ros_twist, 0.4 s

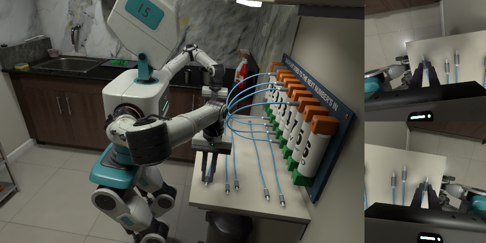R 352 -232 15, 0 -8 -100, -100 1 0, 16. L 355 254 15, 0 8 -100, 100 0 0, 16. Base. Camera 326 -859 582, -10 87 -48, 99 14 4

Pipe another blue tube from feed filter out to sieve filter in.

right_twist: {linear: {x: -0.030, y: 0.003, z: -0.003}, angular: {x: -0.77, y: 0.00, z: 0.00}}
right_gripper: {position: 0.016}
left_twist: {linear: {x: -0.031, y: -0.001, z: 0.000}, angular: {x: 0.78, y: -0.01, z: 0.00}}
left_gripper: {position: 0.016}
cmd_vel: {linear: {x: 0.000, y: 0.000}, angular: {z: 0.000}}
